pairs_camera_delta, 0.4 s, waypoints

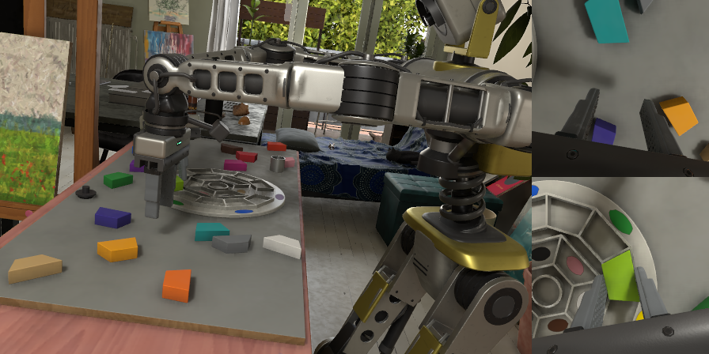R -188 -4 1033, 4 100 -2, -88 3 -47, 33. L -171 44 833, -13 95 29, -20 26 -94, 49. Base. Camera 1266, 12 -95 -29

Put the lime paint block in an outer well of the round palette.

R: position x=+0 y=+6 z=+1 rotation rx=+0.4 ry=+0.1 rz=-0.1 grip=+15 | L: position x=+1 y=-1 z=+0 | base forward=+0 left=+0 turn_left=+0.0
